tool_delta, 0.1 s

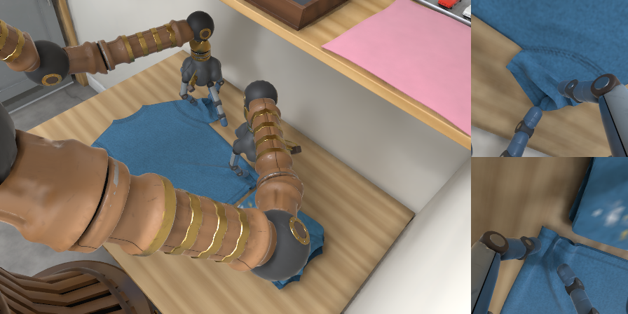R 132 899 670, 8 100 -1, -94 7 -34, 40, tips 0 -29 179, 146 0 158, 0 30 179, -144 0 159. L -36 908 966, 5 100 3, -85 5 -52, 40, tips 0 30 179, 146 0 158, 0 -30 179, -146 0 158. Base. Camera 1756, 7 78 62, 100 -8 0

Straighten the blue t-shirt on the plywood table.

R497498501499500516499t500500500i500500500m500500500r498500498 L501496503499500500501t500500500i499500501m500500499r501500501 B500500500
